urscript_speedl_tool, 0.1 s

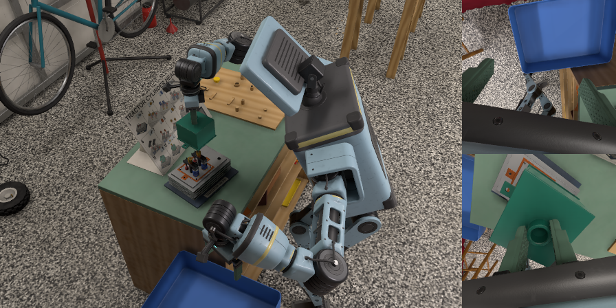R -173 1075 1278, 0 100 0, -10 0 100, 29. L -62 1142 713, 0 100 0, -66 0 75, 110. Base. Camera 1399, -3 70 71, 100 4 0

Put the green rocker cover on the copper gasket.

speedl(in_tool([0.036, -0.043, 0.144, -0.01, -0.02, 0.03]), a=5) # right
rq_move(212) # right
speedl(in_tool([0.000, 0.000, 0.000, 0.00, 0.00, 0.00]), a=5) # left
rq_move(0) # left
set_base([0.000, 0.000, 0.00])
